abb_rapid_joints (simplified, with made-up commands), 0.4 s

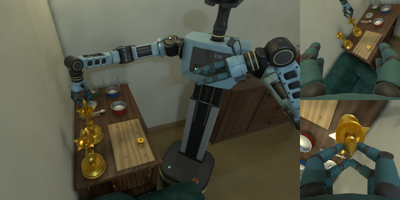R joints 62 59 -43 57 65 -99 1, 521 -542 284, 3 -1 -100, 98 -20 3, 21, tips 18 -18 130, 19 20 131, -19 5 126, -19 -5 126. L joints 66 40 -26 117 -79 82 -125, 425 47 571, 19 -83 -53, -91 6 -42, 112, tips 19 66 131, 19 -66 131, -19 -66 131, -19 66 131. Torso joints 813. Base. Camera 980 155 867, -69 -40 -60, -52 86 2
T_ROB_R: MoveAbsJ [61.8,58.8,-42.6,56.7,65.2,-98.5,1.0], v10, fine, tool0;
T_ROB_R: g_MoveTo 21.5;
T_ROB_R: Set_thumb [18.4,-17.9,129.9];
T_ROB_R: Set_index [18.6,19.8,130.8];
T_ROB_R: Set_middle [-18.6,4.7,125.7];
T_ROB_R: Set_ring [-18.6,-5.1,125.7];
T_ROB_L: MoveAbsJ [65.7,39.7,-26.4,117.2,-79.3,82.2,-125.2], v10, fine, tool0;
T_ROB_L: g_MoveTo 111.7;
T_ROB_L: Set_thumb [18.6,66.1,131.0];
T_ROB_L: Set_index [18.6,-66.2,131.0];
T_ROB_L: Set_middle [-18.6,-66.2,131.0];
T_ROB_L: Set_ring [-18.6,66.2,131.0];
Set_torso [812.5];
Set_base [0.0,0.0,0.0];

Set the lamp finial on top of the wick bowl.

T_ROB_R: MoveAbsJ [56.3,60.8,-38.5,64.9,64.7,-101.0,66.1], v100, fine, tool0;
T_ROB_R: g_MoveTo 6.8;
T_ROB_R: Set_thumb [18.6,9.1,116.9];
T_ROB_R: Set_index [18.6,-22.3,102.9];
T_ROB_R: Set_middle [-18.6,-20.5,107.9];
T_ROB_R: Set_ring [-18.6,20.4,107.8];
Set_base [-0.1,0.2,0.0];
